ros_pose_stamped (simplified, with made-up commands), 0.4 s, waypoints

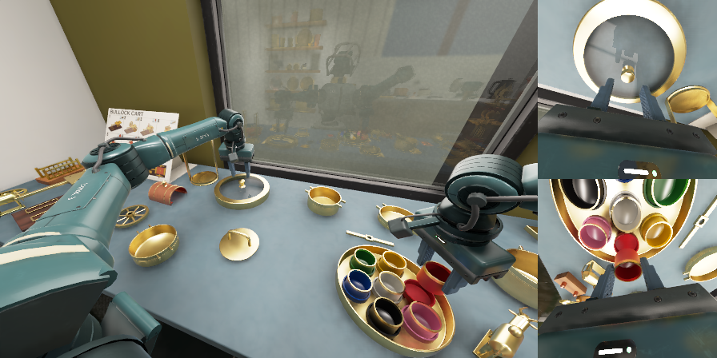R 437 -139 89, 12 -17 -98, 81 58 0, 45. L 579 424 86, 19 7 -98, -34 94 0, 46. Base. Camera 108 43 416, 75 41 -51, 48 -88 0
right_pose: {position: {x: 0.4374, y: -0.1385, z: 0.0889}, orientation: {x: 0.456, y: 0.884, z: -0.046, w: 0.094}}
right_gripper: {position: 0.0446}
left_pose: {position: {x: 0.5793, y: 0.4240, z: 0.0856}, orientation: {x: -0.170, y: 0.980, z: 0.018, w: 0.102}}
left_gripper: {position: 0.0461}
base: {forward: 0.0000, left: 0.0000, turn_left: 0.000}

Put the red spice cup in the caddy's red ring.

right_pose: {position: {x: 0.4355, y: -0.1318, z: 0.0665}, orientation: {x: 0.455, y: 0.884, z: -0.045, w: 0.094}}
right_gripper: {position: 0.0348}
left_pose: {position: {x: 0.5791, y: 0.4223, z: 0.0645}, orientation: {x: -0.170, y: 0.980, z: 0.018, w: 0.102}}
